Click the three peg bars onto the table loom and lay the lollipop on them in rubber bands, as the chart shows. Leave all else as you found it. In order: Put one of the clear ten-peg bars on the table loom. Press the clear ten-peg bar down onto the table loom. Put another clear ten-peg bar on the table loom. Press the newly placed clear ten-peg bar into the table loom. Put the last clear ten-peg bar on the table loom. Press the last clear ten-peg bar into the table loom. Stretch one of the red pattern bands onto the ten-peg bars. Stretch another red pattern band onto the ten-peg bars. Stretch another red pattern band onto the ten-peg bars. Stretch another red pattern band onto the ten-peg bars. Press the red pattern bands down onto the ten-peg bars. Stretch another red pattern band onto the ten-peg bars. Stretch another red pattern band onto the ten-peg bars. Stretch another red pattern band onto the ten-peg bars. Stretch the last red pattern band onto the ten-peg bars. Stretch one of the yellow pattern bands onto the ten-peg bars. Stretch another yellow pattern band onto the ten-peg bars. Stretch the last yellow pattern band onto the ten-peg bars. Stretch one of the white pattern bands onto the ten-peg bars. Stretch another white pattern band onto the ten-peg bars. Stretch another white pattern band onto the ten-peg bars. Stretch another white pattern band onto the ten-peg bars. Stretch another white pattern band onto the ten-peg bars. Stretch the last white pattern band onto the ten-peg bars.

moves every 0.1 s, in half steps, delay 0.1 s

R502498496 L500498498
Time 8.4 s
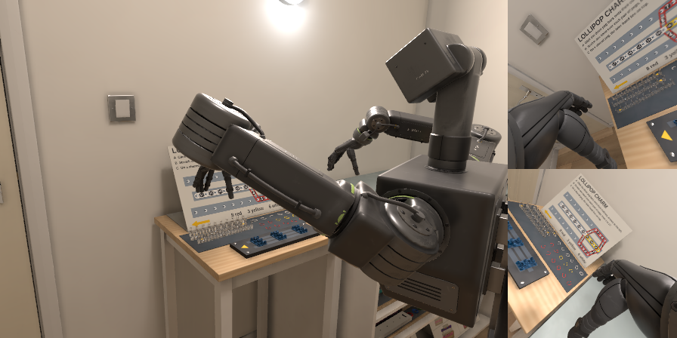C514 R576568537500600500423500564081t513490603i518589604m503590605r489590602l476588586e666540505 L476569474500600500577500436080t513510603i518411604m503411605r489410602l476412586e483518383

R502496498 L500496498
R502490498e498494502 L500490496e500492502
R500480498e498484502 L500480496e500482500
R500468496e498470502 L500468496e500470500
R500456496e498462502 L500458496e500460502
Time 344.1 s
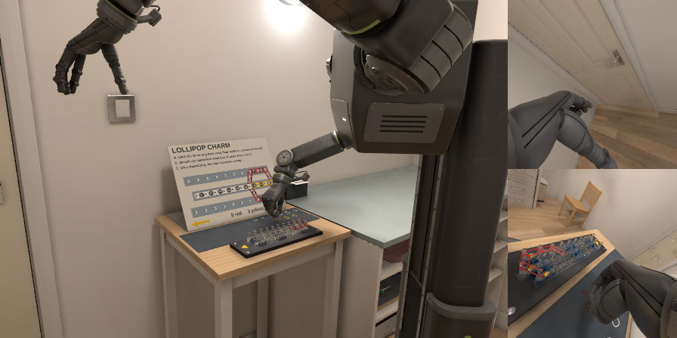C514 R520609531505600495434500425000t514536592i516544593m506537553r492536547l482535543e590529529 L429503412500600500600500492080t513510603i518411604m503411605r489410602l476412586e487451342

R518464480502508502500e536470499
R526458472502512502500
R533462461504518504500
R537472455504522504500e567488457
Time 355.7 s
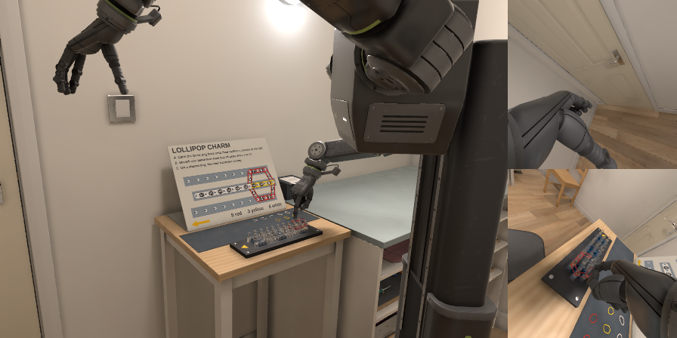C514 R544603531511599508418513444000t528565579i524593602m505533554r492532549l482531546e614533502 L429503412500600500600500492080t513510603i518411604m503411605r489410602l476412586e487451342

R502512498
hold
R502498500
R502488498
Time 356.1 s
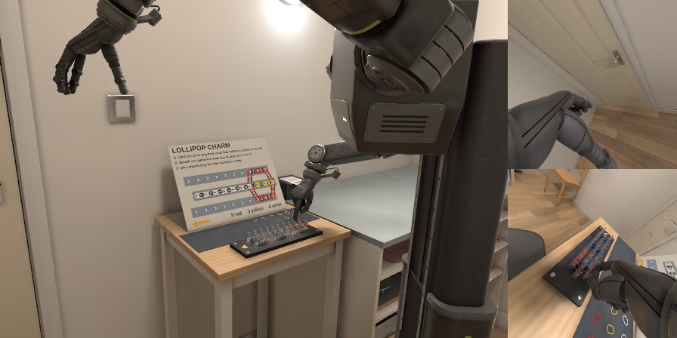C514 R544605531511599508418513444000t528565579i524593602m505533554r492532549l482531546e613533502 L429503412500600500600500492080t513510603i518411604m503411605r489410602l476412586e487451342

R502484498i500499500
R504484496
R506488492
R508496488
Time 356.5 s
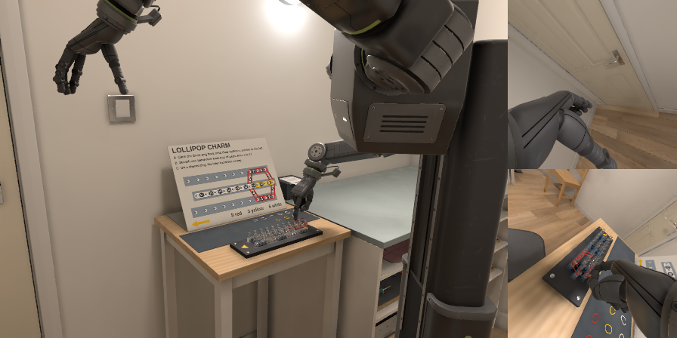C514 R544603531511599508418513444000t528565579i524592602m505533554r492532549l482531546e614533502 L429503412500600500600500492080t513510603i518411604m503411605r489410602l476412586e487451342

R508504488i500501500
R506510492
R504512496
R502514498
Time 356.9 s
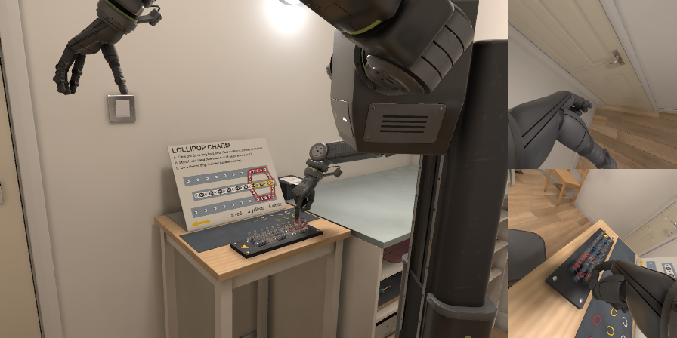C514 R545603529511599508418514444000t528565579i524593602m505533554r492532549l482531546e614532501 L429503412500600500600500492080t513510603i518411604m503411605r489410602l476412586e487451342

hold
R502506498
R502496498
R502484498i500499500
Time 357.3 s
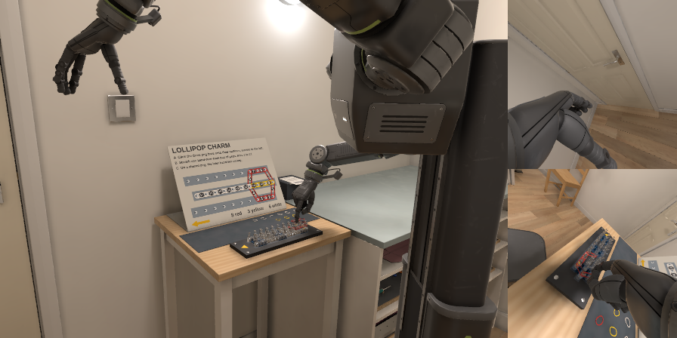C514 R545605529511599508418513444000t528565579i524593602m505533554r492532549l482531546e614533501 L429503412500600500600500492080t513510603i518411604m503411605r489410602l476412586e487451342

R500472498
R498468496500504500500
R494474490498512504500
R488484480496524508500
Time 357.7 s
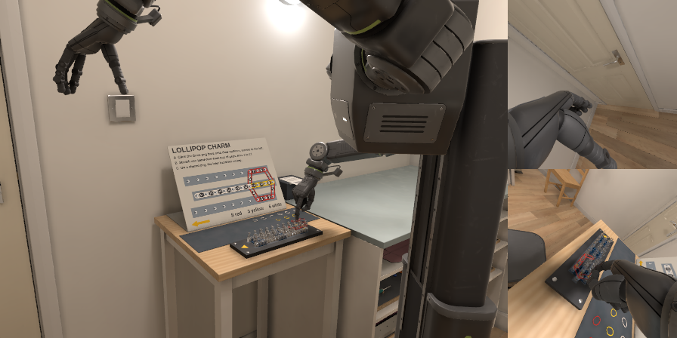C514 R545602529511599508418513444000t528565579i524592602m505533554r492532549l482531546e615532501 L429503412500600500600500492080t513510603i518411604m503411605r489410602l476412586e487451342

R482492474494532512500
R477498468494538514500
R476500470494536514500
R480502472494532512500
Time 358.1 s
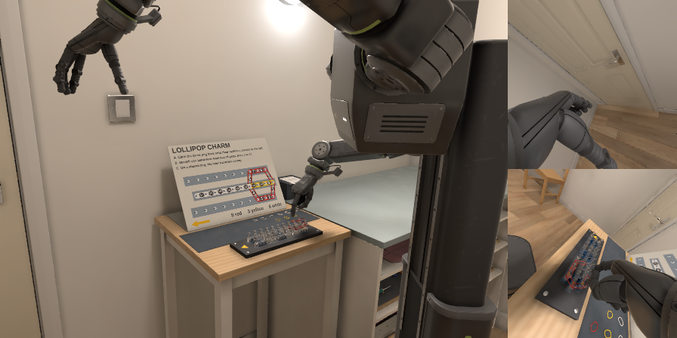C514 R542600525507600504410508458000t528565579i524592602m505533554r492532549l482531546e616533495 L429503412500600500600500492080t513510603i518411604m503411605r489410602l476412586e487451342

R484502478496524510500
R490502484496518508500
Re504500490
hold
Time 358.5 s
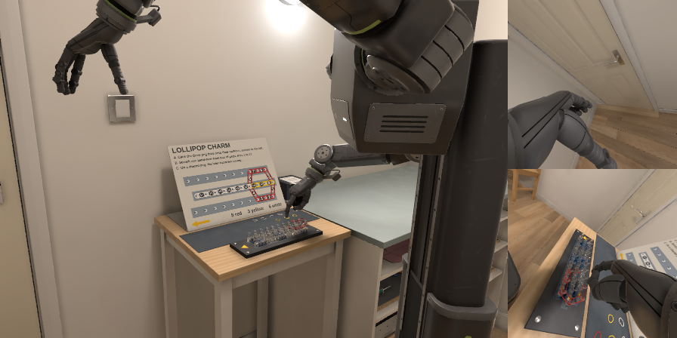C514 R538601521501600500404501472000t528565579i524592602m505533554r492532549l482531546e617536488 L429503412500600500600500492080t513510603i518411604m503411605r489410602l476412586e487451342

R502498498500502500500
hold
hold
hold
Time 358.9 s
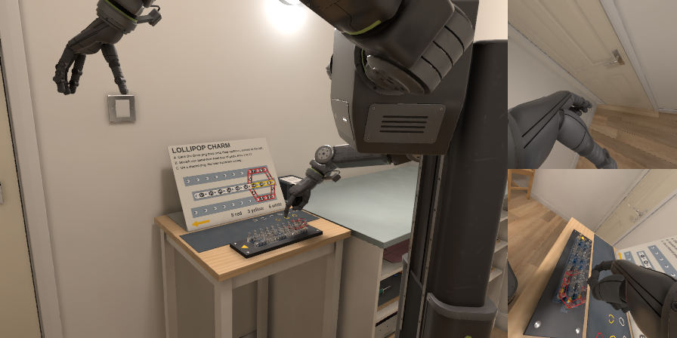C514 R538601521500600500403500475000t528565579i524592602m505533554r492532549l482531546e617536488 L429503412500600500600500492080t513510603i518411604m503411605r489410602l476412586e487451342

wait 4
R504500502500496500500
R506500506502492498500
R512500514504482494500
R516500522506474490500e493496532
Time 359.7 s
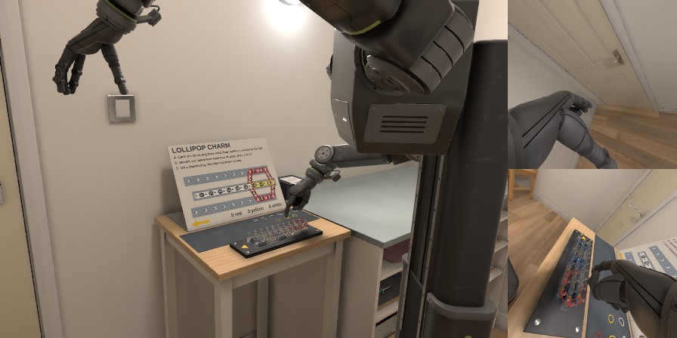C514 R539601522501600500404501472000t528565579i524592602m505533554r492532549l482531546e617536489 L429503412500600500600500492080t513510603i518411604m503411605r489410602l476412586e487451342

R522500528506468488500e487500534
R522498530506464488500e487500536
R522498526506466488500
R520498524504470490500
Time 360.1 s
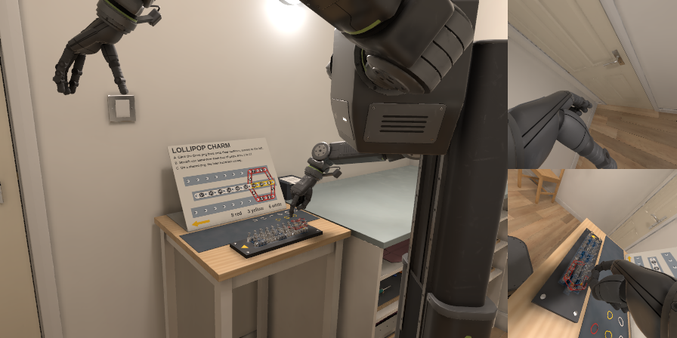C514 R542601526507600504411508455000t528565579i524592602m505533554r492532549l482531546e615535494 L429503412500600500600500492080t513510603i518411604m503411605r489410602l476412586e487451342

R516502518504478492500
R512506512502484494500
R506512506502490496500
R504518502
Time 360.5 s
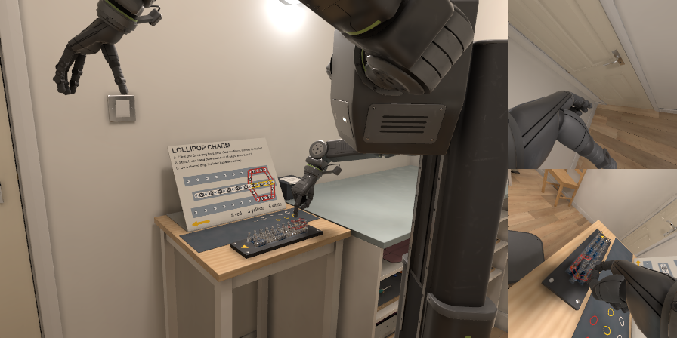C514 R544601529511599507418513444000t528565579i524592602m505533554r492532549l482531546e614534500 L429503412500600500600500492080t513510603i518411604m503411605r489410602l476412586e487451342

R502520500
R502518498
R502516498
R502514498
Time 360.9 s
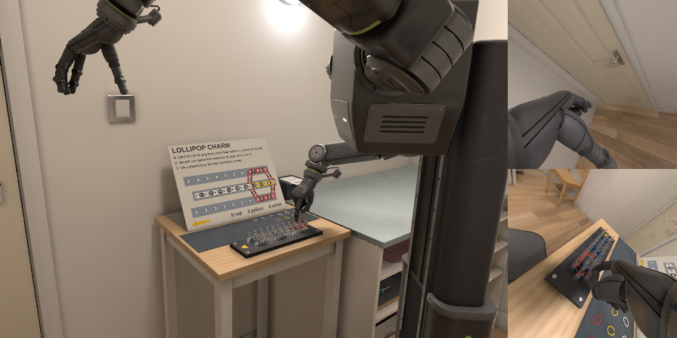C514 R545605530511599508419514443000t528565579i524592602m505533554r492532549l482531546e613534501 L429503412500600500600500492080t513510603i518411604m503411605r489410602l476412586e487451342

Ri500501500
hold
R502492498
R502480498
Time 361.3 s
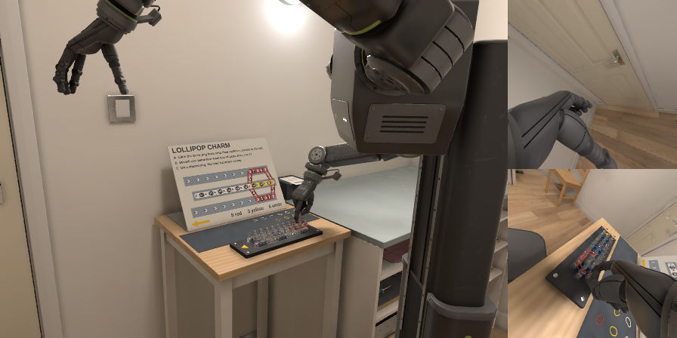C514 R545606530511599508419513443000t528565579i524592602m505533554r492532549l482531546e613535500 L429503412500600500600500492080t513510603i518411604m503411605r489410602l476412586e487451342

R502470498
R500466496500504500500
R496472492498510504500
R492480486498516506500
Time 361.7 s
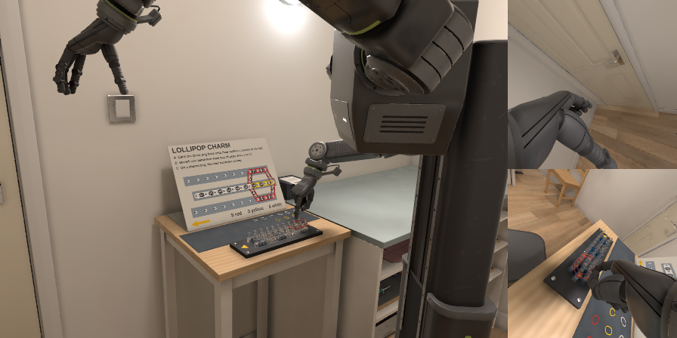C514 R544602529511599508418513444000t528565579i524593602m505533554r492532549l482531546e614534500 L429503412500600500600500492080t513510603i518411604m503411605r489410602l476412586e487451342

R486490478496524510500
R482498470494532512500
R479502468494534512500
R482502470494534512500
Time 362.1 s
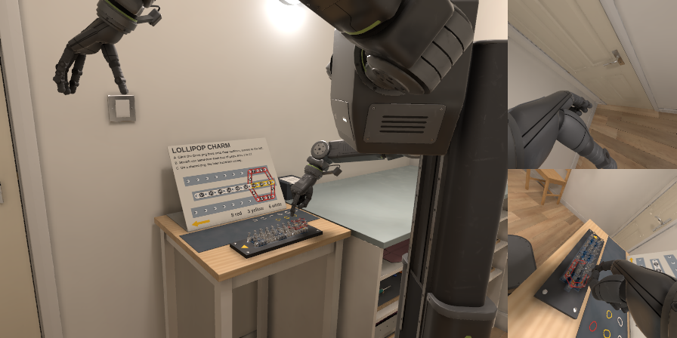C514 R542600526507600504410508456000t528565579i524593602m505533554r492532549l482531546e615535496 L429503412500600500600500492080t513510603i518411604m503411605r489410602l476412586e487451342

R484500474496528510500
R488500478496524510500e506504470
R490500484498516508500
R496502490498510504500
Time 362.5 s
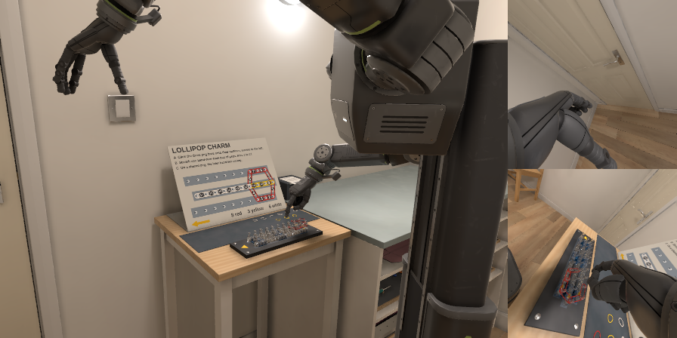C514 R539601522501600501404502471000t528565579i524593602m505533554r492532549l482531546e616537488 L429503412500600500600500492080t513510603i518411604m503411605r489410602l476412586e487451342

R498500494
R500500496500502502500
hold
hold
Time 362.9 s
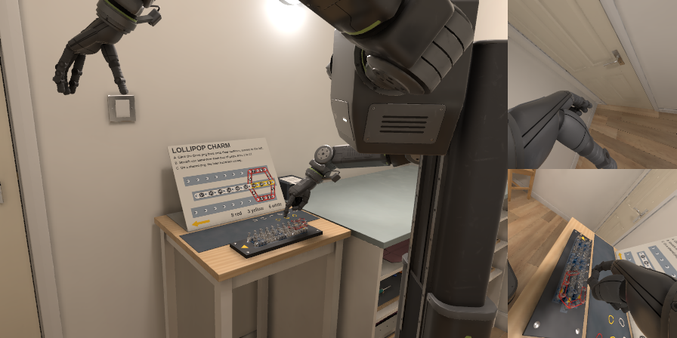C514 R538601521500600500403500474000t528565579i524593602m505533554r492532549l482531546e616537487 L429503412500600500600500492080t513510603i518411604m503411605r489410602l476412586e487451342

hold
hold
R502498500
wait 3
R506498502500496498500
R508498508502490496500
R514498518504480492500
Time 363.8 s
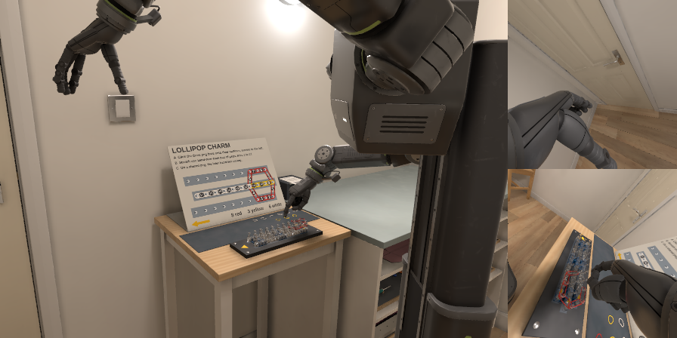C514 R538601521500600500403500474000t528565579i524593602m505533554r492532549l482531546e616537487 L429503412500600500600500492080t513510603i518411604m503411605r489410602l476412586e487451342

R520496526506470488500
R526496530506464486500
R526496532506462486500
R524496528506466488500
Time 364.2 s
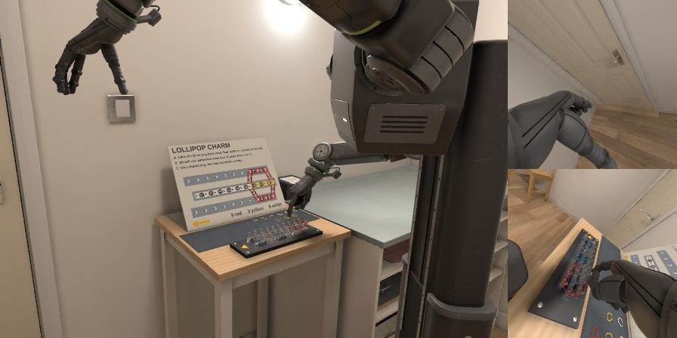C514 R541600525505600503408506460000t528565579i524593602m505533554r492532549l482531546e616534494 L429503412500600500600500492080t513510603i518411604m503411605r489410602l476412586e487451342

R518498522504474490500
R514506514504482492500
R510512508
R506518504502494498500
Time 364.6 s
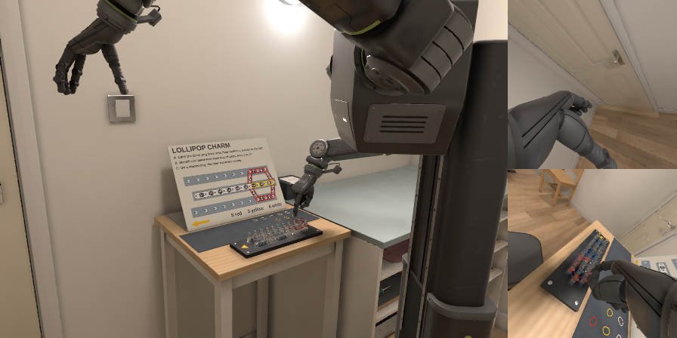C514 R544600529511599507417513446000t528565579i524593602m505533554r492532549l482531546e615531501 L429503412500600500600500492080t513510603i518411604m503411605r489410602l476412586e487451342

R502520500
R500520500
R498516502
R494510506
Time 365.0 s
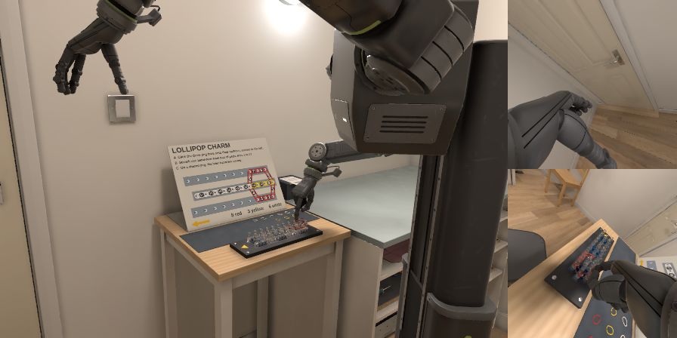C514 R545604530512599508419514444000t528565579i524593602m505533554r492532549l482531546e614532502 L429503412500600500600500492080t513510603i518411604m503411605r489410602l476412586e487451342

R488504508
R484500506
R482500502
R482500494i499500500
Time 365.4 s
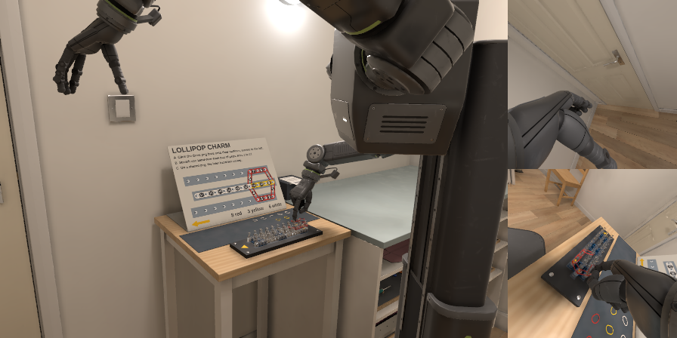C514 R543605531512599508419514444000t528565579i525592602m505533554r492532549l482531546e612534504 L429503412500600500600500492080t513510603i518411604m503411605r489410602l476412586e487451342

R484500488
R488500482
R492502480
R496504486i499503499
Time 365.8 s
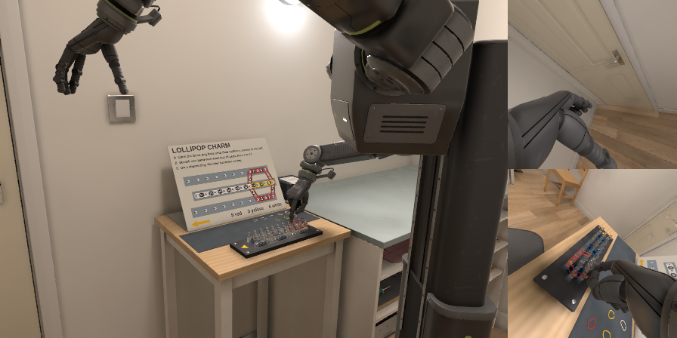C514 R540605530512599508419514444000t528565579i524590603m505533554r492532549l482531546e611535504 L429503412500600500600500492080t513510603i518411604m503411605r489410602l476412586e487451342

R500504496
R504502506i500504499
R508500512i500505498
R514500514i500505498
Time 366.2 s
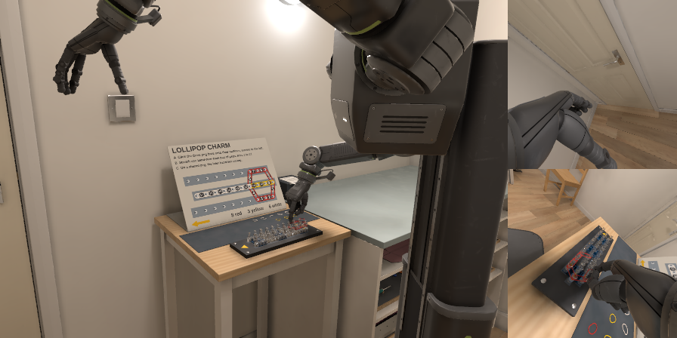C514 R540606529512599508419514444000t528565579i524590603m505533554r492532549l482531546e611535504 L429503412500600500600500492080t513510603i518411604m503411605r489410602l476412586e487451342

R518500512i500505498
R522498506
R522498498
R520496492
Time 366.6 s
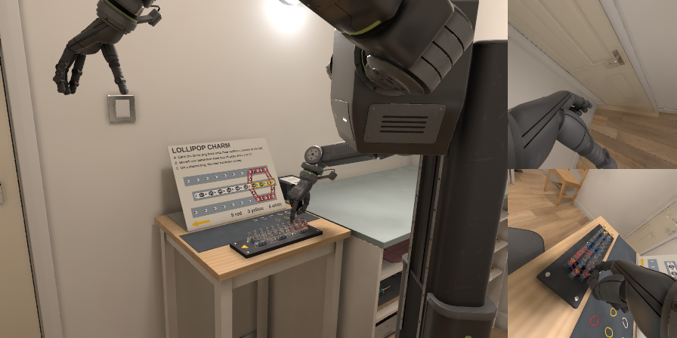C514 R542606531511599508419514444000t528565579i524594601m505533554r492532549l482531546e611534504 L429503412500600500600500492080t513510603i518411604m503411605r489410602l476412586e487451342

R516492490
R510480490i500501500
R506468494
R500462494500504502500i501500500
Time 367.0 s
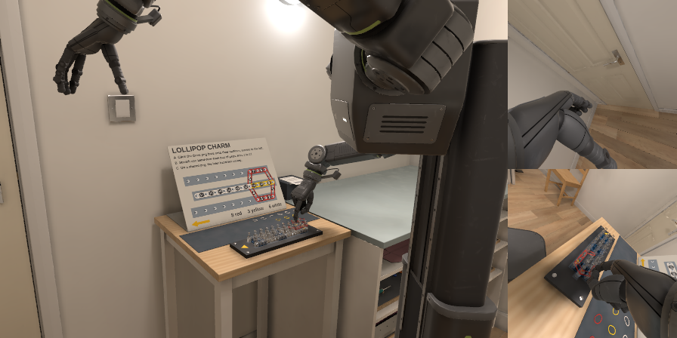C514 R545605530511599508418514444000t528565579i523594601m505533554r492532549l482531546e614533502 L429503412500600500600500492080t513510603i518411604m503411605r489410602l476412586e487451342

R496466492498508502500i501499500
R492478484496518506500i500498500
R486490476494526510500
R481500468494534514500i500499500
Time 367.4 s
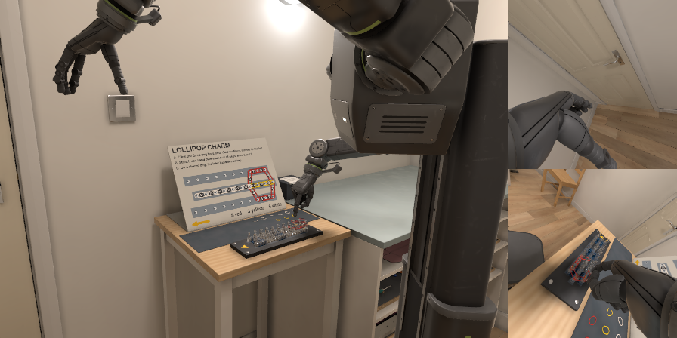C514 R544600529511599507416513447000t528565579i524593601m505533554r492532549l482531546e616531501 L429503412500600500600500492080t513510603i518411604m503411605r489410602l476412586e487451342

R477504466494538514500
R479506468494536514500
R482504472496530512500
R488504480496522508500
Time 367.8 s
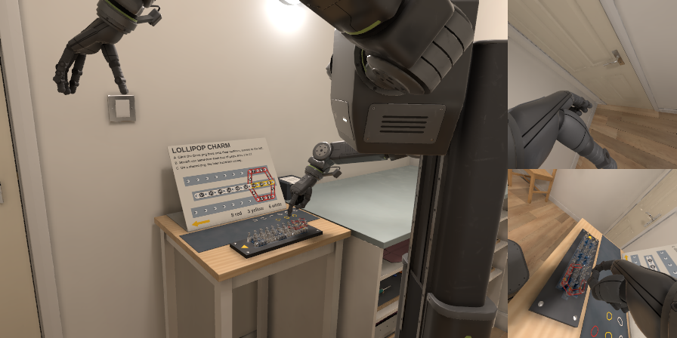C514 R540600524504600502407505465000t528565579i524593601m505533554r492532549l482531546e617534493 L429503412500600500600500492080t513510603i518411604m503411605r489410602l476412586e487451342

R494502486498514506500
hold
hold
hold
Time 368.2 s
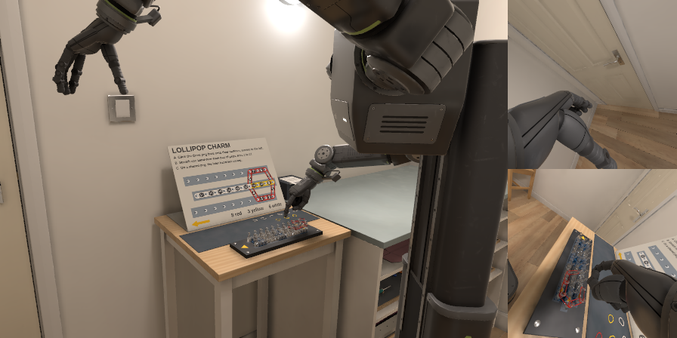C514 R538601521500600500403500474000t528565579i524593601m505533554r492532549l482531546e617536487 L429503412500600500600500492080t513510603i518411604m503411605r489410602l476412586e487451342

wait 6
Rt499499502i499500500
Rt499487513i497499501m500501501
Rt495462526i493498502m500501504r500500501l500500501
Rt490439524i491497502m501502507r500501503l501500501
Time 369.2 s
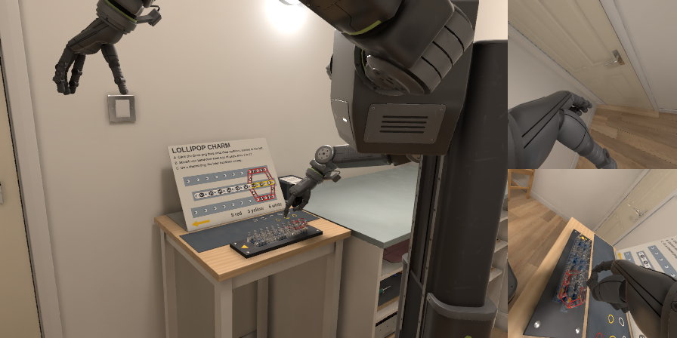C514 R538601521500600500403500475000t527560586i522592602m505534554r492532550l482531546e617536487 L429503412500600500600500492080t513510603i518411604m503411605r489410602l476412586e487451342

Rt488438513i492497502r500502505l501501503
Rt489455501m501501504l501501503
Rt493476496m500502503
Ri499499500l500501502
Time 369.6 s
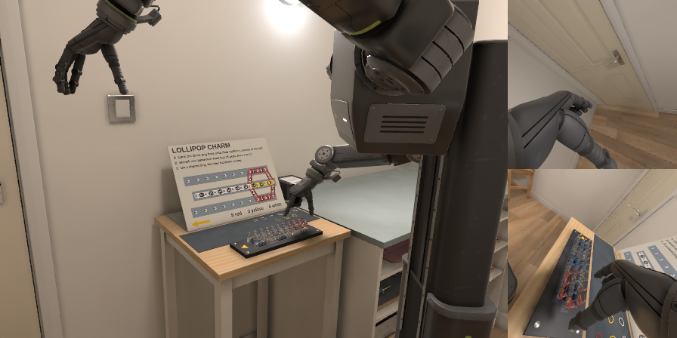C514 R538601521500600500403500475054t515495605i514589604m506535561r492533554l482532549e617536487 L429503412500600500600500492080t513510603i518411604m503411605r489410602l476412586e487451342

Rr500500501
Rt499506501i499497501
R500500504500496500500t500510499i499493498
R500500514498490500500t500514494i500488491
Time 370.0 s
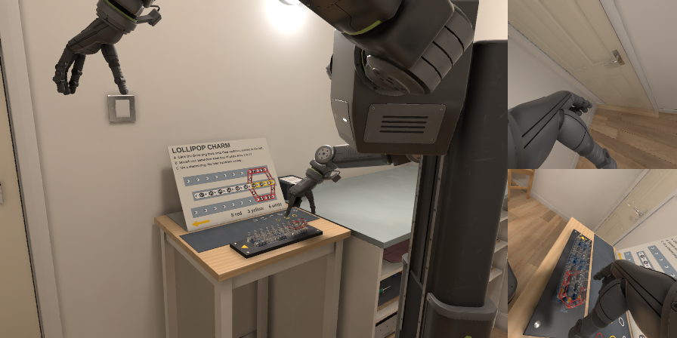C514 R538601521500600500403500475056t512492604i513585605m505537563r492533555l482533550e617536487 L429503412500600500600500492080t513510603i518411604m503411605r489410602l476412586e487451342

R500504528498480498500t500514488i500489489
R503506544496470498500t500511488i500490488e475500564
R503506556496460496500t501511492i501491493e465500579
R501506562494456496500t501510496i501490496e457498587
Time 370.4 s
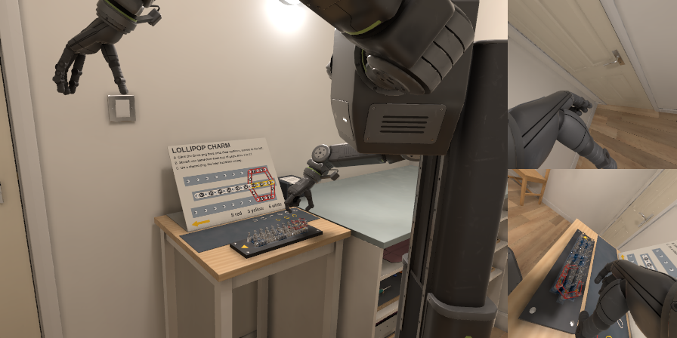C514 R538602526501600498407500463031t513509593i513569594m505537563r492533555l482533550e615536493 L429503412500600500600500492080t513510603i518411604m503411605r489410602l476412586e487451342

R501506564494454496500t501509499i501491499e453492591
R499506564494456498500t501511499i501489500e451482595
R499510558496460498500t501508500e451474591
R499518552498468498500e453472583
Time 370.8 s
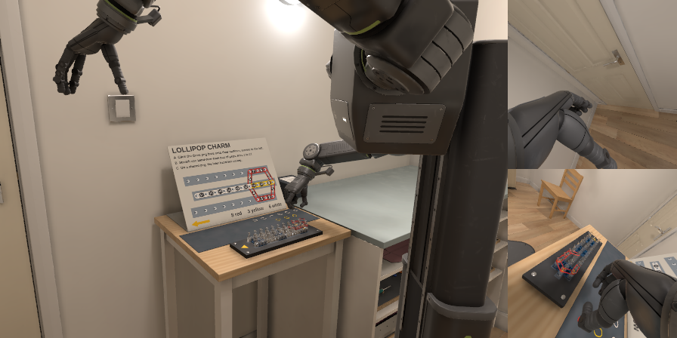C514 R538603537503600495420500440014t514521591i514557592m505537563r492533555l482533550e607535508 L429503412500600500600500492080t513510603i518411604m503411605r489410602l476412586e487451342

R501530544500478498500t500504500i500497500e455478565
R503536534500486498500t499495499i500497499m500500499e459494543
R502534522t500498499i501494498m500500497r500500498l500500498e468504523
R502526512t501500500i500499500m500499500r500500501l500500499
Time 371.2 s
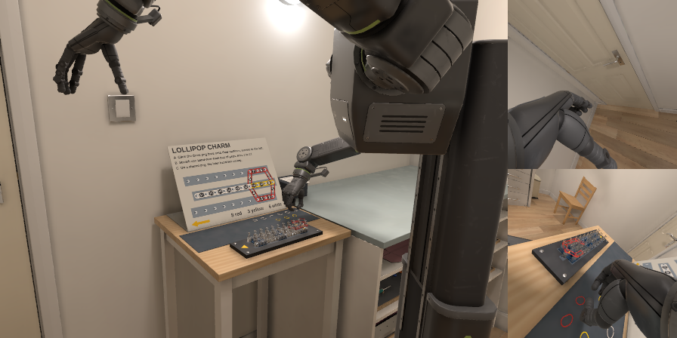C514 R538608544505600495428500430009t514523590i515553591m505537562r492533555l482533550e600532520 L429503412500600500600500492080t513510603i518411604m503411605r489410602l476412586e487451342

R502514504m500500501r500500501l501500500
Rt500503500l500500501
R502500500t500501499i501498499m500501500r500501499
Rt500502500i500501500r500501500
hold
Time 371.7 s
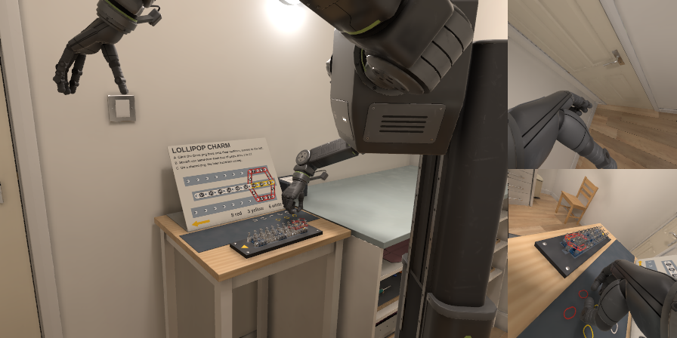C514 R538611545505600495429500430006t515525590i515551591m505537562r492534555l482533550e597533521 L429503412500600500600500492080t513510603i518411604m503411605r489410602l476412586e487451342

Ri499501501m500500501
hold
Rr500499500
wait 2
R502510496t500503500i501497500
R502520492t500502499i501497499m500500499
R502528492t500504498i501495498m500500497r500500498l501500498
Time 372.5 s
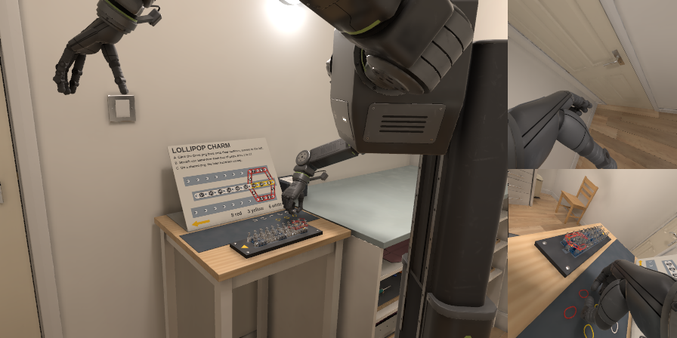C514 R538612545505600495429500430004t515528591i515551592m505537563r492533556l482533550e597533521 L429503412500600500600500492080t513510603i518411604m503411605r489410602l476412586e487451342

R500530492500498502500t500499500i500499500m500499500r500501500l501500500
R500526492t500501499i500498499m500499500r500500499
R500520492500500500500t500499501i500501501m500500502r500500501l500500501
R498510490502508500500i500499500
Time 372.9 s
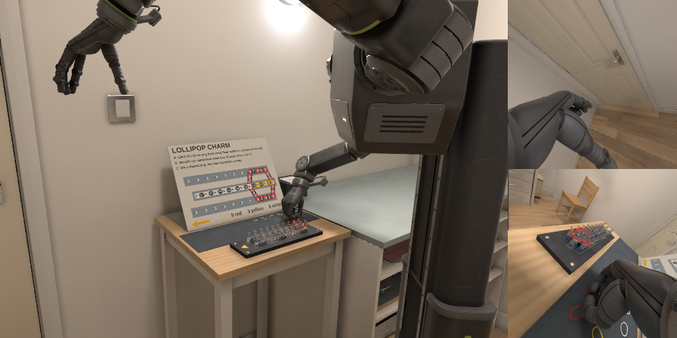C514 R538617544505600495429500429000t515529590i516548591m505536562r492534555l483533550e595536520 L429503412500600500600500492080t513510603i518411604m503411605r489410602l476412586e487451342

R498504490502516500500t500503499i500496499m500500498r500500498l500500498
R498500488502528500500t500501500i499500500m499500500r499500500l500499500
R498500488500538500500l500500501
R498498488500546500500i499504502m500500501r500500501l500500501
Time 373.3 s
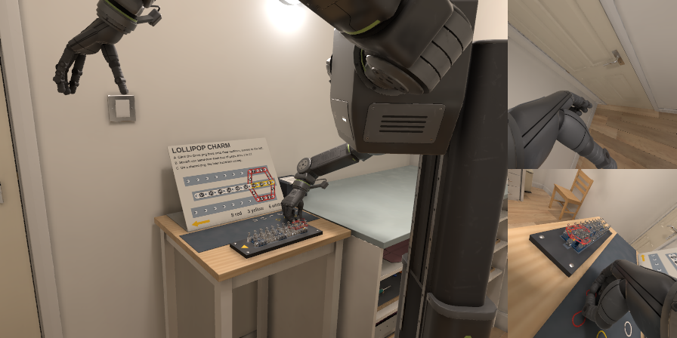C514 R537618543505600495422500437000t515531589i516546590m505536561r492533554l482533549e596537518 L429503412500600500600500492080t513510603i518411604m503411605r489410602l476412586e487451342

R498498490500548502500
R496498490500550502500i499504502
R494500492500550502500
R494500492500548500500
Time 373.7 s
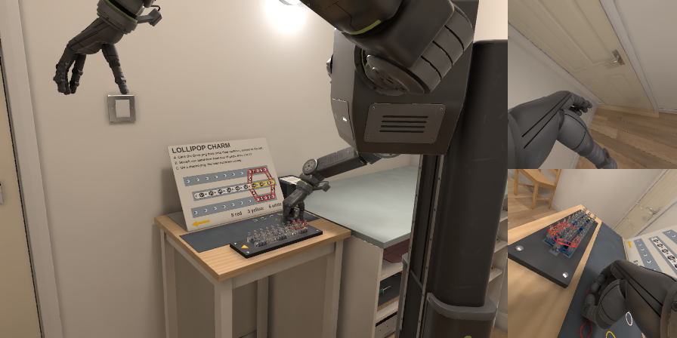C514 R536618541503600493408500461000t515530590i515548591m505536562r492533555l482533550e601538512 L429503412500600500600500492080t513510603i518411604m503411605r489410602l476412586e487451342

R494500494500544500500i499504502
R496498496500538500500t500500501
R498498496502530502500
R500492496502520502500i499504502e514494490
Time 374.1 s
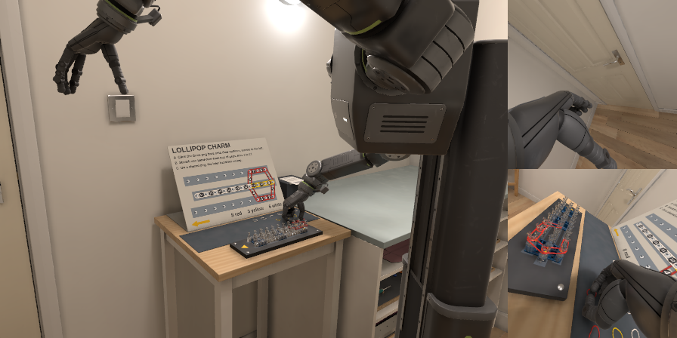C514 R535618540501600493401500485000t515530590i515549592m505536562r492534555l482533550e605539507 L429503412500600500600500492080t513510603i518411604m503411605r489410602l476412586e487451342

R504488498
R504482498500504500500
R504480498i500498499
R502484498
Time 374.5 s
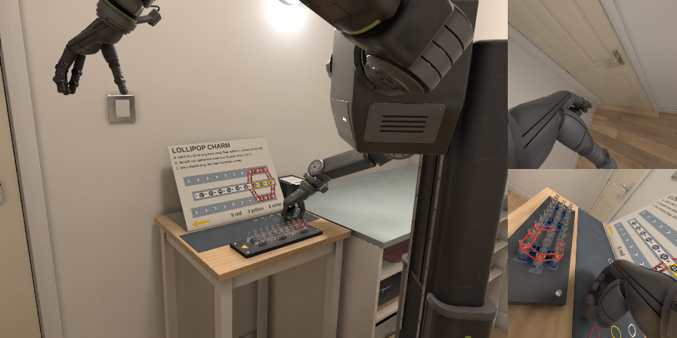C514 R535616540500600493400500491001t515530591i515552593m505536562r492534555l482533550e607537505 L429503412500600500600500492080t513510603i518411604m503411605r489410602l476412586e487451342

hold
hold
hold
R502498500500496500500t500497500i500502500
R502496500500490500500
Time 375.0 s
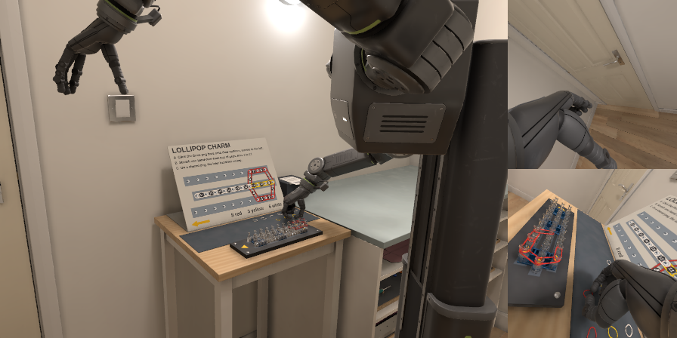C514 R535614540500600493400500491000t515530591i515550592m505536562r492534555l482533550e608536506 L429503412500600500600500492080t513510603i518411604m503411605r489410602l476412586e487451342

R500494500500478500500
R500494502500468500500
R500494502500458500500
R498492504500452500500
